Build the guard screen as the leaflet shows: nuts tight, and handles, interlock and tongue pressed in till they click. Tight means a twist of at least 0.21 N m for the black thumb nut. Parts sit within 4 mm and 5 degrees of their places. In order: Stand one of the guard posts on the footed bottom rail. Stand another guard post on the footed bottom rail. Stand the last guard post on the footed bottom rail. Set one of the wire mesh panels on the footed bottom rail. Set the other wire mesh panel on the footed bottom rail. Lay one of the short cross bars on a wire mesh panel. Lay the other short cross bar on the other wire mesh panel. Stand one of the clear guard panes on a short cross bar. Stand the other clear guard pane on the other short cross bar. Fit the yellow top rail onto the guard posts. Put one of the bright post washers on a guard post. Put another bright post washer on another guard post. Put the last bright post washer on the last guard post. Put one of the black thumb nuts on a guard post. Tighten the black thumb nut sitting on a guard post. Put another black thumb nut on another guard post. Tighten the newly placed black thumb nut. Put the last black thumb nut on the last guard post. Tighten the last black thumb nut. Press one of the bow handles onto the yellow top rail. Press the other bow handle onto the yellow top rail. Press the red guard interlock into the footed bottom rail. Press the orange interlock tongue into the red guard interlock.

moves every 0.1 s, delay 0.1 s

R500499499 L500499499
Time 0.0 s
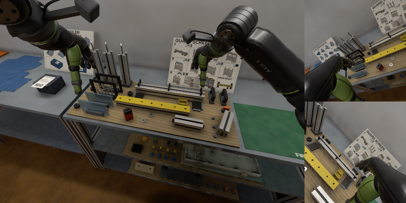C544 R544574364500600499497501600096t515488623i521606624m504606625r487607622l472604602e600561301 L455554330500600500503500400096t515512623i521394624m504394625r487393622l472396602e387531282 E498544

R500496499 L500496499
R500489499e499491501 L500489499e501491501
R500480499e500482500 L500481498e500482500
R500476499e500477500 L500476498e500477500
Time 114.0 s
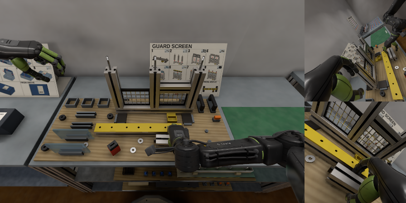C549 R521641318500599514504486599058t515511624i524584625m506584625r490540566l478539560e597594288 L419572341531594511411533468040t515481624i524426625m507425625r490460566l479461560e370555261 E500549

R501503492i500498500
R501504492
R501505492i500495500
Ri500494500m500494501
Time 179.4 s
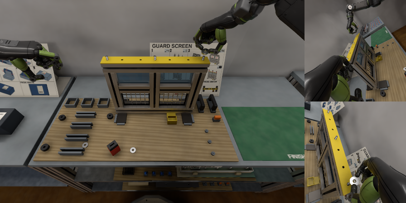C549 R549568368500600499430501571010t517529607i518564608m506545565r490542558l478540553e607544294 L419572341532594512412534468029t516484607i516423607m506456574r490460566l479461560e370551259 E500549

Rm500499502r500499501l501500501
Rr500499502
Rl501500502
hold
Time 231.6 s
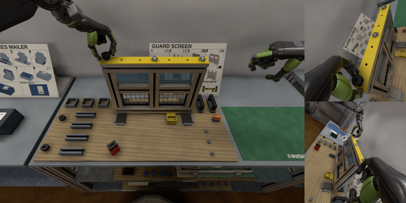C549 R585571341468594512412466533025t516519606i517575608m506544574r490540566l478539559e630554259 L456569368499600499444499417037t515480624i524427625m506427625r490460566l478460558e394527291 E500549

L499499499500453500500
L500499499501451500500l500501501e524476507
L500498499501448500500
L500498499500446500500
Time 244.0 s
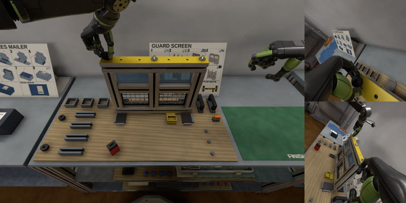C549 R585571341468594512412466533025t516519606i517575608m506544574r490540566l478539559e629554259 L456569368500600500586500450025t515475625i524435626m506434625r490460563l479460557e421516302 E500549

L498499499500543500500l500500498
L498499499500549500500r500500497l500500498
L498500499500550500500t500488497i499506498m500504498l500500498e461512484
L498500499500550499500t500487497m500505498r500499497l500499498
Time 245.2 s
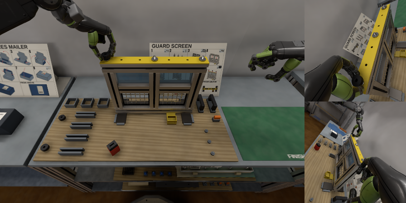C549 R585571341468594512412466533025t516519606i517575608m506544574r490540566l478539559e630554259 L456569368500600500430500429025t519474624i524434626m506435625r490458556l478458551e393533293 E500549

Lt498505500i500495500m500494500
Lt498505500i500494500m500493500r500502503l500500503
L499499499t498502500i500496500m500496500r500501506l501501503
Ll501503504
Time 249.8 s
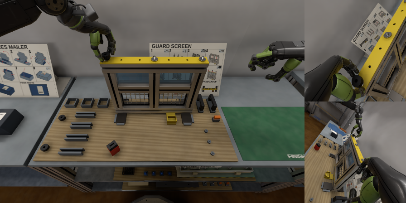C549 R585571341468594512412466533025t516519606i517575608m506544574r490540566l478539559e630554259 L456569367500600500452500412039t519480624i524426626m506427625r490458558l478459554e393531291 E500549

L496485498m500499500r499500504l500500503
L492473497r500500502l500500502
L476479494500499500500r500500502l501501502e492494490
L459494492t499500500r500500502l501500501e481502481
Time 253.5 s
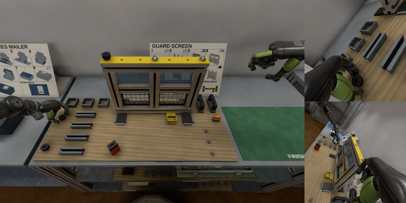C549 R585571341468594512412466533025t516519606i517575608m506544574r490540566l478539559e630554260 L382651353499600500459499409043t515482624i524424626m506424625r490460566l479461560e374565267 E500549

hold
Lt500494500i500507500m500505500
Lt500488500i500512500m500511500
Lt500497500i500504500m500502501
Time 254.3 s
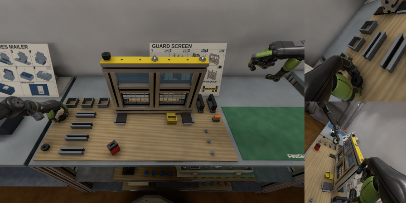C549 R585571341468594512412466533025t516519606i517575608m506544574r490540566l478539559e630554260 L382651353499600500459499409026t515474624i524433625m507433624r490460563l479461557e374565268 E500549

Lt501489498i499506499r500500497l501500497
Ll500500498
Lr500500497l500500498
Ll500500498
L500498499r500499497l500499498
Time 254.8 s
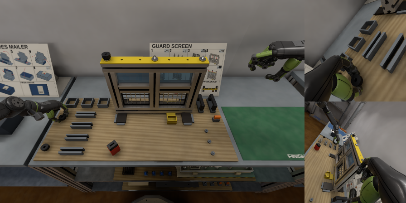C549 R585571341468594512412466533025t516519606i517575608m506544574r490540566l478539559e630554260 L382651353499600500459499409025t515474624i523433625m507434625r490460560l479461554e374565268 E500549

L500491499500499500500
L502481498500498500500
L512473493500494500500r500499499l500499499
L523469489500489500500e491475485
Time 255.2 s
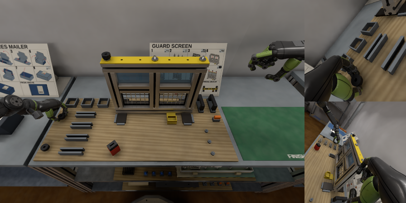C549 R585571341468594512412466533025t516519606i517575608m506544574r490540566l478539559e630554259 L382647353499600500460499408025t515474624i523433625m507434625r490459558l479460552e373563266 E500549

L529470487500487500500t501491498m499503499l500499499e493478487
L532474487500487499500t501489497r499499499l500499499e495486489
L534475488500487499500
L537473489500485500500r499499499
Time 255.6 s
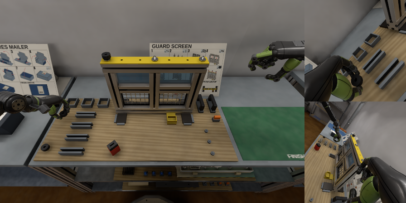C549 R585571341468594512412466533025t516519606i517575608m506544574r490540566l478539559e630554260 L394635348500600500476500403025t515474624i523433625m506434625r490458557l478458551e369555260 E500549

L540469490500484500500t501490498
L540467491500483500500
L540466492500483500500
L541465494500484500500
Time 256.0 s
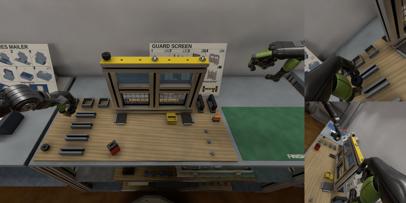C549 R585571341468594512412466533025t516519606i517575608m506544574r490540566l478539559e630554260 L413621344499600500502500400025t515473624i523433625m506433625r489458556l478458551e370552261 E500549

L540465496500484499500e513487530
L540464497499484499500
L539464498499484500500
L539464499499484500500
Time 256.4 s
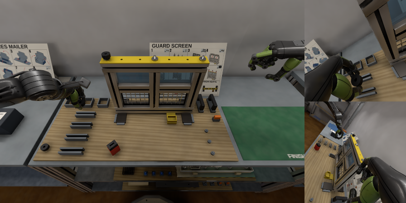C549 R585570341468594512412466533025t516519606i517575608m506544574r490540566l478539559e630554260 L430605343500600500525500403025t515473624i523433625m506433625r489458556l478458551e376545275 E500549

L540464500499483500500
L540464502499483500500
L539464503499484500500e541476538
L539464504499484500500e545474534
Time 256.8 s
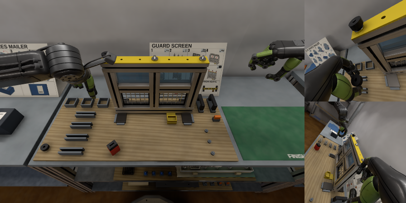C549 R585570341468594512412466533025t516519606i517575608m506544574r490540566l478539559e630554260 L445592343500600500546500411025t515473624i523433625m506433625r489458556l478458551e387539288 E500549

L540465506500484500500e548471529
L540466507500484500500e552463521
L539467509500484500500e555456512
L539468512500484500500e559456506
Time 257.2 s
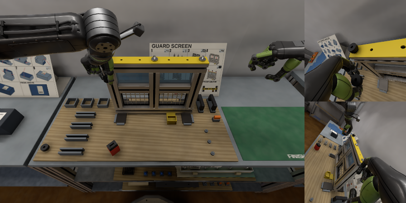C549 R585571341468594512412466533025t516519606i517575608m506544574r490540566l478539559e630554259 L465576347500600499568500427025t515473624i523433625m506433625r489458556l478458551e414521301 E500549

L540470515500485499500e563461501
L540473518500484499500e566472499
L539476520501485500500e566490503
L537480521501486500500e561509508
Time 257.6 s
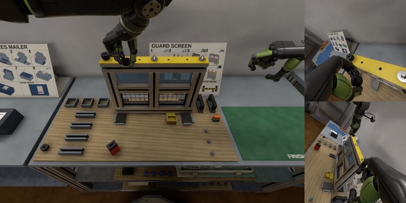C549 R585571341468594512412466533025t516519606i517575608m506544574r490540566l478539559e629554259 L480565354500600499582499443025t515473624i523433625m506433625r489458556l478458551e434509302 E500549

L534486521501487499500e559522511
L528494520501488499500e555528508
L522500517500490500500e554529502
L517506513500492500500
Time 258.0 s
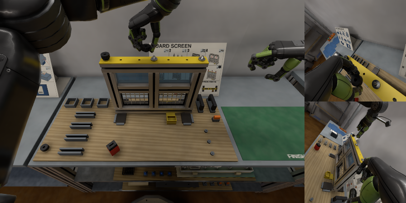C549 R585571341468594512412466533025t516519606i517575608m506544574r490540566l478539559e629554259 L495559363500600500592500461025t515473624i523433625m506433625r489458556l478458551e459516304 E500549

L510512508501494500500
L503514503502496500500
L499509500501498500500
hold
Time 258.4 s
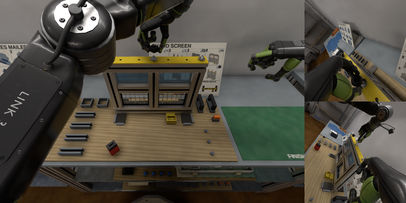C549 R584571341468594512412466533025t516519606i517575608m506544574r490540566l478539559e629554259 L501563368500600500595500469025t515473624i523433625m506433625r489458556l478458551e472525304 E500549

hold
hold
hold
hold
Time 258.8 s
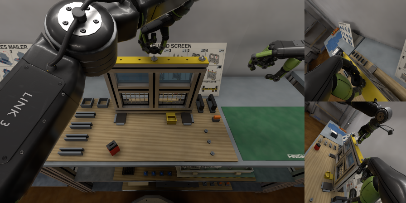C549 R584571341468594512412466533025t516519606i517575608m506544574r490540566l478539559e629554259 L501564368500600500595500470025t515473624i523433625m506433625r489458556l478458551e473525304 E500549

hold
hold
L497502497
L497504496
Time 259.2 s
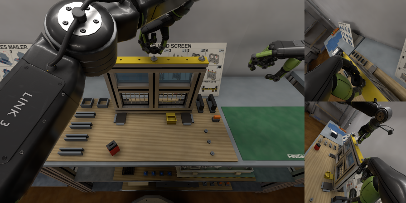C549 R584571341468594512412466533025t516519606i517575608m506544574r490540566l478539559e629554259 L501565368499600500595500470025t515473624i523433625m506433625r489458556l478458551e472525304 E500549

hold
hold
hold
L499502498t500491498i500507498m501503499r500499500
L498504498
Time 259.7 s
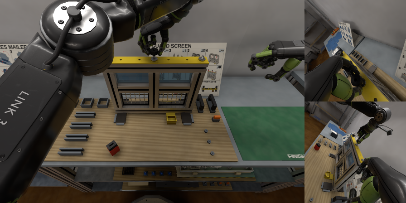C549 R584571341468594512412466533025t516519606i517575608m506544574r490540566l478539559e629554259 L501566367500600500595500470025t515473624i523433625m506433625r489458556l478458551e471526305 E500549

L498505498
L498504498
L498504498
L498503498
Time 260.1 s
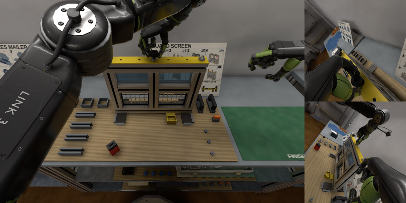C549 R584571341468594512412466533025t516519606i517575608m506544574r490540566l478539559e629554259 L501568367500600500595500470025t514474624i524434625m507433625r490457556l478458551e471526305 E500549

hold
Lt502490498
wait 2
L498500499t502489497i498507498m499504499
L498500499500502500500t502488497
L498500499500515500500t503488497
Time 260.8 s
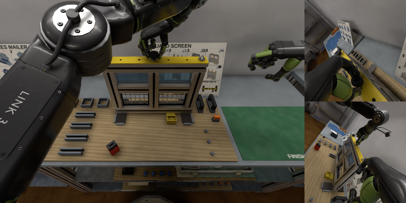C549 R584571341468594512412466533025t516519606i517575608m506544574r490540566l478539559e629554259 L500569367500600500595500470025t514474624i524434625m507434625r490457556l478458551e470527306 E500549

L498500499500529500500e463493508
L498499499500537500500
L498499500500544499500
L498500500500549499500
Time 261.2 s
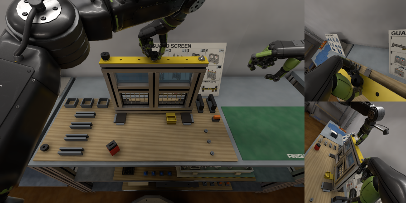C549 R584571341468594512412466533025t516519606i517575608m506544574r490540566l478539559e629554260 L500569368499600500579501438025t516474624i523433625m506435624r490457556l478458551e457524308 E500549

L498500499500551500500t500488497m500502499e450500501
L499500499500551500500
L499499499500551500500
L499499499499551499500e463516499
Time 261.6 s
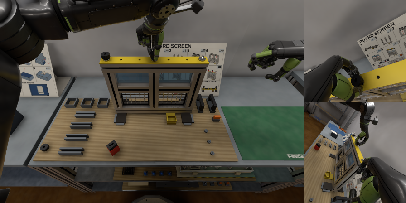C549 R585571341468594512412466533025t516519606i517575608m506544574r490540566l478539559e629554260 L501569368499600500507500400025t516474624i523433625m506434624r490457556l478458551e431525309 E500549

L499500499499550499500
L499499499500549499500t499489497
L499499499500548499500
L498499499500548499500
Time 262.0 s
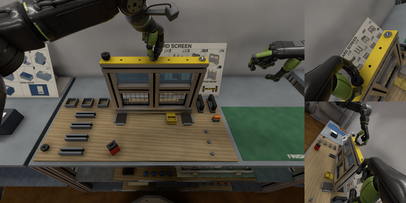C549 R585571341468594512412466533025t516519606i517575608m506544574r490540566l478539559e630554259 L501569367499600499445499417025t515474624i523433625m506434624r490457556l478458551e423532309 E500549

L498499499500548499500
L498499498500548500500e527512509
L499499498500545500500
L499499498500540499500
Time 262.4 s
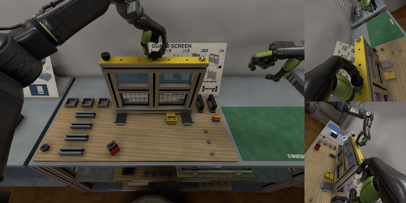C549 R585571341468594512412466533025t516519606i517575608m506544574r490540566l478539559e630554259 L501569367499600499402499480025t515473624i523433625m506434624r490457556l478458551e431540312 E500549

L498499498501535499500t500491498i500506498e546493504
L498499498501522500500t500497500i500502500m500501500
Lt500501500i500499500m500499500
Lt500503500i500497500m500497500
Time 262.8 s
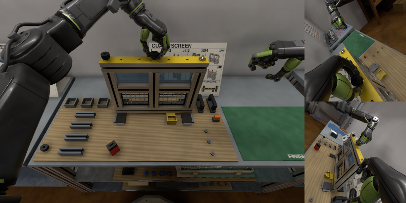C549 R585571341468594512412466533025t516519606i517575608m506544574r490540566l478539559e629554259 L501569368500600499402500520026t514474624i524433625m506434624r490457556l478458551e443538313 E500549

L498499498t500503500i500496500m500496500
L499499498500500500500
L499499498t500502500m500498500r500501501l500500501
Li500499500m500498500r500502503l501502503
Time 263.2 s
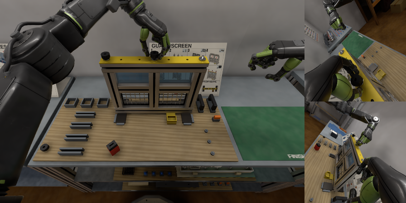C549 R585570341468594512412466533025t516519606i517575608m506544574r490540566l478539559e630554259 L501569368500600499402500521033t514477624i523429625m506430625r490457556l478458551e444538313 E500549

L499499498500499500500t501502500i500499500r501503505l501503504
L499499498501487500500m500499501r500501506l500501503
L498499498501473500500l500500502
L497499498500465500500r500500504l500500502
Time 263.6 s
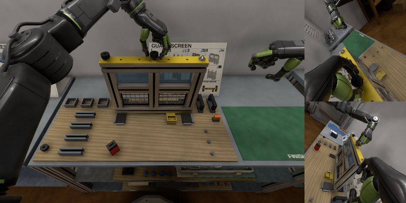C549 R585571341468594512412466533025t516519606i517575608m506544574r490540566l478539559e629554259 L501569368499600500400499508036t515479624i523428625m506428625r490459562l478460555e434539313 E500549

L498499499500460500500r500500502e465493492
L499499499500456500500r500500502l500500502
L500498498500454499500r500500502
L500499498500453499500l501500502
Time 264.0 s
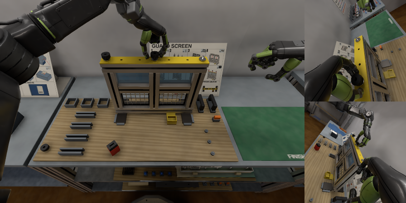C549 R585571341468594512412466533025t516519606i517575608m506544574r490540566l478539559e630554259 L501569368499600500410499457036t515479624i523428625m506428626r490459565l478460557e425536310 E500549

L499499499501452500500m500499500
L499499499501452500500e514472495
L499499499500451499500l500501501
L499498499500449499500
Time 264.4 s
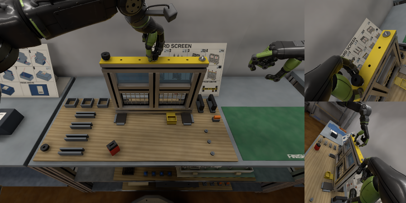C549 R585571341468594512412466533025t516519606i517575608m506544574r490540566l478539559e630554259 L501569367499600500467500406037t515479624i523428625m506427626r490460566l479460559e427524307 E500549

L499499499500448500500
L499499499500448500500e550489501
L499499498500448500500
L500498498500449500500e556509502
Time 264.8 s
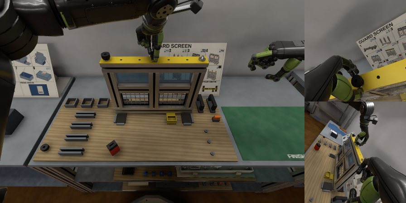C549 R585571341468594512412466533025t516519606i517575608m506544574r490540566l478539559e629554259 L500569368500600500532500405037t515479624i523428625m506427626r490460566l478461559e440519307 E500549

L500500497499453500500t500490500i500510500m500511500
L499501497499459500500t500496500i500502500m500503499r500500499
L498500497499464500500t500501500i500503500m500504500
L498500497499473500500t501498500i500501500m500502500
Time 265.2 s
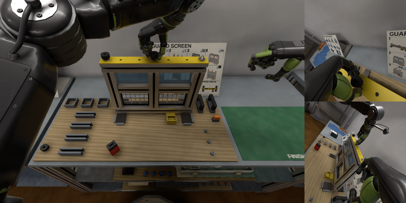C549 R584571341468594512412466533025t516519606i517575608m506544574r490540566l478539559e629554259 L500569368500600500589500454029t514476625i524432625m506432625r490460566l478461559e465525307 E500549

L499500497500487500500t501492498i500505499m500505499r500500499l501499499
Lt501487498i499506499m500506498r500500497l501500497
Lt501487497i499507498m500507497l501500497
L498499498r500500497l501500497
